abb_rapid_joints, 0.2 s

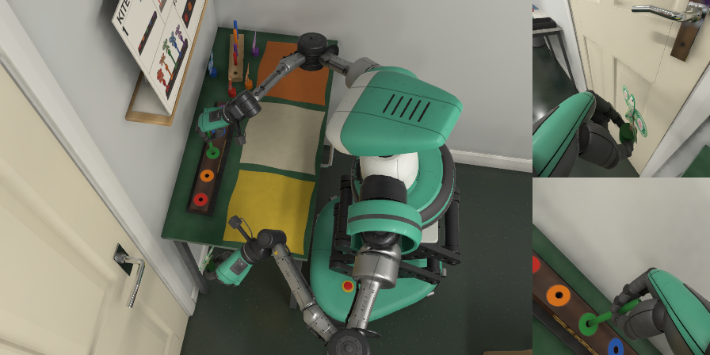R joints 87 41 -66 111 43 -84 52, 596 -98 892, 13 -7 -99, 98 15 12, 0, tips 15 39 123, 23 48 124, 5 58 126, -10 43 56, -22 42 51. L joints 93 84 -83 139 34 -84 141, 516 304 883, 58 -22 -78, -37 -93 -1, 10, tips 15 -30 124, 16 -65 125, 6 -45 62, -10 -43 56, -22 -42 51. Torso joints 146. Base. Camera 278 706 2293, 8 -44 -89, -99 -14 -2
T_ROB_R: MoveAbsJ [86.8,40.8,-65.9,110.8,42.5,-84.0,52.0], vmax, fine, tool0;
T_ROB_R: g_MoveTo 0.0;
T_ROB_R: Set_thumb [15.2,39.3,123.4];
T_ROB_R: Set_index [22.9,48.5,123.8];
T_ROB_R: Set_middle [5.0,57.7,126.3];
T_ROB_R: Set_ring [-10.1,43.2,55.7];
T_ROB_R: Set_little [-22.1,41.7,50.7];
T_ROB_L: MoveAbsJ [92.6,83.6,-82.8,139.1,33.7,-84.5,140.8], vmax, fine, tool0;
T_ROB_L: g_MoveTo 10.1;
T_ROB_L: Set_thumb [15.2,-29.9,123.7];
T_ROB_L: Set_index [15.7,-65.5,125.2];
T_ROB_L: Set_middle [6.4,-44.7,62.5];
T_ROB_L: Set_ring [-10.1,-43.2,55.6];
T_ROB_L: Set_little [-22.0,-42.2,50.5];
Set_torso [145.8];
Set_base [0.0,0.0,0.0];

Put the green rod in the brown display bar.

T_ROB_R: MoveAbsJ [86.7,40.8,-65.9,110.9,42.4,-84.0,52.2], vmax, fine, tool0;
T_ROB_R: Set_thumb [16.2,44.1,122.0];
T_ROB_R: Set_index [22.3,47.7,123.6];
T_ROB_R: Set_middle [5.3,48.9,122.2];
T_ROB_R: Set_ring [-10.4,42.5,55.9];
T_ROB_R: Set_little [-21.4,41.7,51.5];
T_ROB_L: g_MoveTo 0.0;
T_ROB_L: Set_thumb [16.2,-41.1,120.7];
T_ROB_L: Set_index [17.4,-51.9,121.5];
T_ROB_L: Set_middle [6.3,-44.7,62.4];
T_ROB_L: Set_ring [-10.2,-43.5,55.5];
T_ROB_L: Set_little [-21.7,-42.2,50.5];
Set_base [0.2,0.0,0.0];
